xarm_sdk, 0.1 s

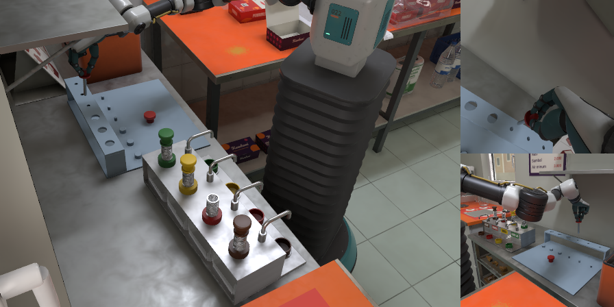R 458 -656 1035, 7 -9 -99, 86 -51 10, 5, tips 16 37 124, 23 59 125, 6 54 125, -10 43 56, -22 42 51. Base. Camera 1319 331 1834, -66 -35 -67, -52 85 7
arm.set_servo_cartesian([458.1, -655.8, 1034.6, 174.2, 2.4, 59.2])
arm.set_gripper_position(40)
arm.move_thumb(15.6, 36.8, 123.7)
arm.move_index(23.4, 58.9, 124.8)
arm.move_middle(6.3, 53.7, 124.6)
arm.move_ring(-10.0, 42.9, 55.8)
arm.move_little(-21.8, 41.6, 50.6)
base.move(0.0, 0.0, 0.0)

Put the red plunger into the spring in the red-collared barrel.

arm.set_servo_cartesian([476.4, -602.0, 1045.9, 173.2, 2.8, 67.1])
arm.set_gripper_position(0)
arm.move_thumb(15.5, 47.2, 120.5)
arm.move_index(22.3, 52.8, 122.8)
arm.move_middle(6.0, 49.0, 121.7)
arm.move_ring(-10.1, 43.2, 55.7)
arm.move_little(-21.5, 41.7, 50.5)
base.move(0.1, -0.1, 0.0)
